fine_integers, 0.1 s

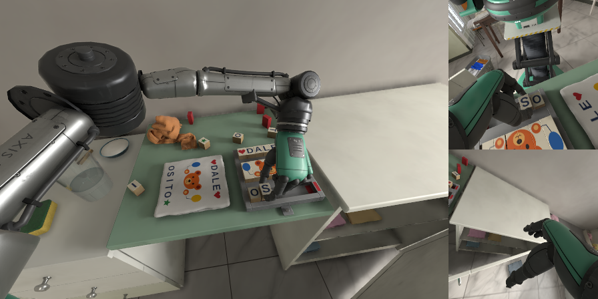R 353 -408 312, 0 0 -100, 100 0 0, 96, tips 15 -12 123, 21 106 124, 4 106 125, -13 107 122, -28 104 102. L 429 3 45, -12 31 -94, 93 38 1, 14, tips 15 -25 124, 15 -65 125, 6 -45 62, -10 -43 56, -22 -42 50. Base. Head 15 28. Camera 212 23 376, 68 22 -70, 24 -97 -7
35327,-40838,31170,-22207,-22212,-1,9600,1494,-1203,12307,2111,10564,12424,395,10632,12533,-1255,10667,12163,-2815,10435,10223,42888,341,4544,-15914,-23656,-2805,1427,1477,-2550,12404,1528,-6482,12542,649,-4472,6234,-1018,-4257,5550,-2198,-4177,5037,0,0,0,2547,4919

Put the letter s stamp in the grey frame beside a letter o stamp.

35314,-40812,31185,-22211,-22214,-1,9600,1492,-1200,12307,2112,10562,12425,393,10631,12533,-1256,10666,12164,-2816,10434,10224,42867,468,3849,-15913,-23664,-2808,27,1603,-4076,12024,1673,-5152,12132,647,-4475,6226,-1055,-4203,5576,-2133,-4129,5083,-1,-7,-2,2543,4919
